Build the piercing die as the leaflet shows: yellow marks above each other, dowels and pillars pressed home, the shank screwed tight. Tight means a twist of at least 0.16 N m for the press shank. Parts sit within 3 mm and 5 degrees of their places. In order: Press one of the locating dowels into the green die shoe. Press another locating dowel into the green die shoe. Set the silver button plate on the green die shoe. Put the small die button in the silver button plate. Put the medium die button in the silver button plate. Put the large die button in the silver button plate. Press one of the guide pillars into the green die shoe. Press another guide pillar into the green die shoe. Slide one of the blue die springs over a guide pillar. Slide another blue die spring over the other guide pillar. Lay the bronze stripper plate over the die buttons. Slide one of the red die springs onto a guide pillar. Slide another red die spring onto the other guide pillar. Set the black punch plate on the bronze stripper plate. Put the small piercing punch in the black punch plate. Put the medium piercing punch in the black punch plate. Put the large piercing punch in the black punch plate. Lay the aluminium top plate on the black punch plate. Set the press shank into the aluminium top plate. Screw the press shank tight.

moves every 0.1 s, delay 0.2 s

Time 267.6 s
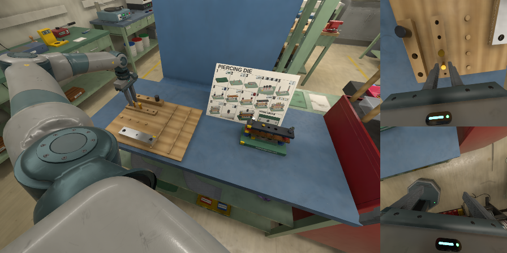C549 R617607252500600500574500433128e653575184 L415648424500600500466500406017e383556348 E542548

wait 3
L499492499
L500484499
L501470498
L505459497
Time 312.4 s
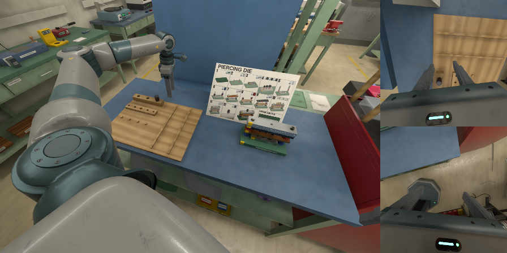C549 R617607252500600500574500433128e652575184 L469628426500600499488499401061e408559366 E542548

L451511523501497501500e492499495
L462516517
L472521512501498500500
L483520507
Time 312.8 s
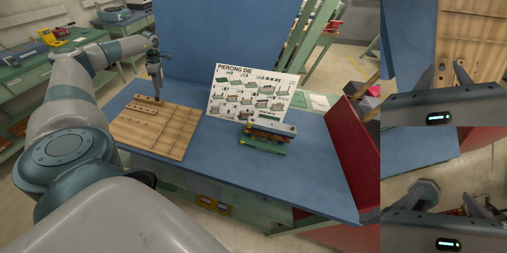C549 R617607252500600500574500433128e652575184 L453632434500600499491499400061e404559364 E542548

L491517503
hold
L499504499
hold
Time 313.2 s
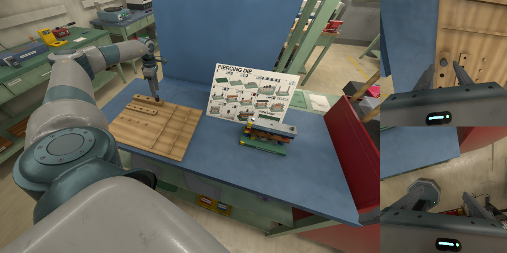C549 R617607252500600500574500433128e652575183 L448638436500600500492500400061e404561364 E542548

hold
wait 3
L502498498
hold
hold
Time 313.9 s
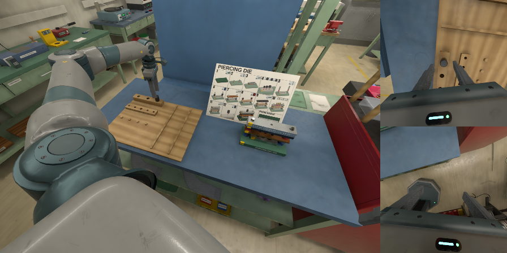C549 R617607252500600500574500433128e652575183 L448639436500600500492500400061e404561364 E542548

hold
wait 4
L500504498
L499510498
L499519498
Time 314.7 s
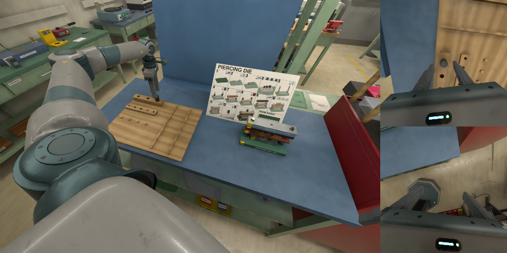C549 R617607252500600500574500433128e652575183 L449639436500600500492500400061e404561364 E542548

L499525499
L500524499
L500518499
L500510498
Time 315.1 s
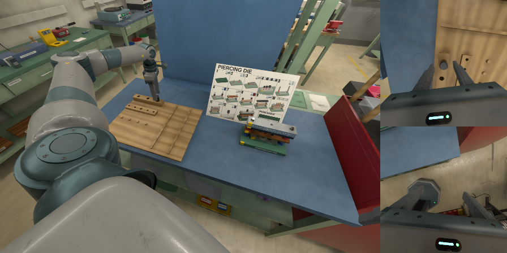C549 R617607252500600500574500433128e652575183 L449646436500600500492500400061e405563364 E542548

L500504498
hold
hold
hold
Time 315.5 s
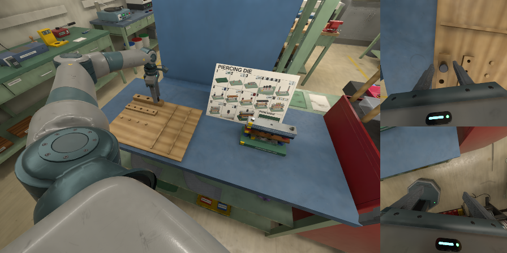C549 R617607252500600500574500433128e652575183 L448649436500600500492500400061e405564364 E542548

L500499499500500500460
L500498499500500500460
L500498498500500500460
L500498498500500500472
hold
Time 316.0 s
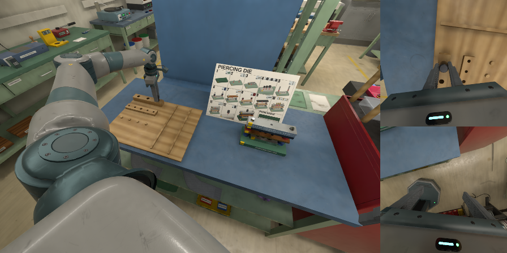C549 R617607252500600500574500433128e652575183 L448649436500600500492500400027e405564364 E542548

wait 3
L500491499
L501483499
L506471497
L512462492500501500500
L525459486500502500500
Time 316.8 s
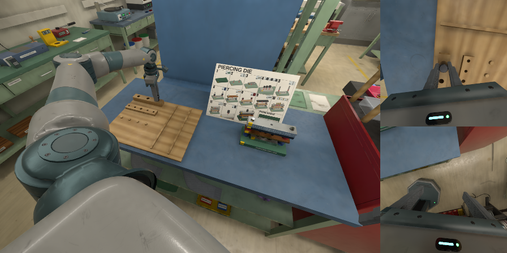C549 R617607252500600500574500433128e652575183 L449646436500600500492500400027e404563364 E542548

L539462479
L552471472500503501500
L562478468500503500500e518495511
L566483465500504500500
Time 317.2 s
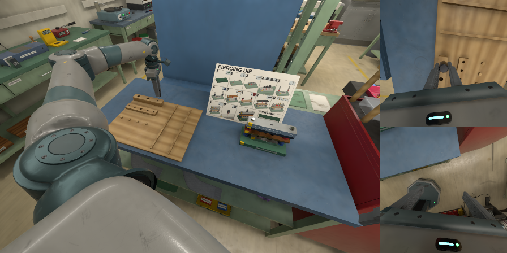C549 R617607252500600500574500433128e652575183 L459634431500600500490500400027e405560364 E542548

L569485464
L569486464499503500500
L569487464499503500500
L569487464499503500500
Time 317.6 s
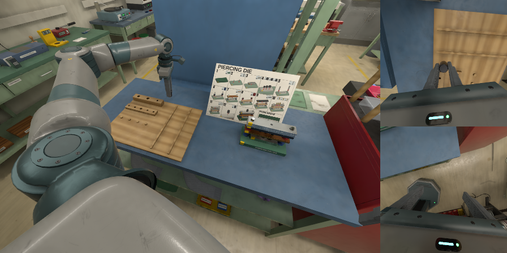C549 R617607252500600500574500433128e652575184 L477630422500600501487500401027e411559368 E542548

L570487464500504500500
L570486463e547499517
L570486463500504499500e549497516
L569487463e553497515
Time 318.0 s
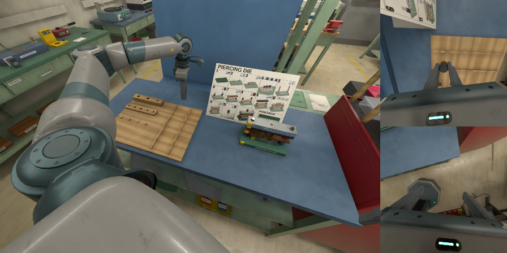C549 R617607252500600500574500433128e652575183 L498627411499600500484500401027e424560373 E542548

L569487464500503500500e554497513
L569487464500503500500
L569487464500504500500
L569487464500504499500
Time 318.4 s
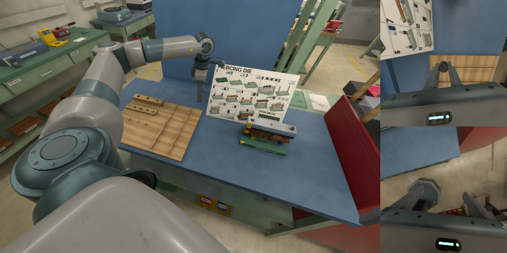C549 R617607252500600500574500433128e652575184 L519623400500600500481500402027e440559377 E542548

L569487464500504499500
L569487464500503499500
L569487464500503500500
L569487464500503500500
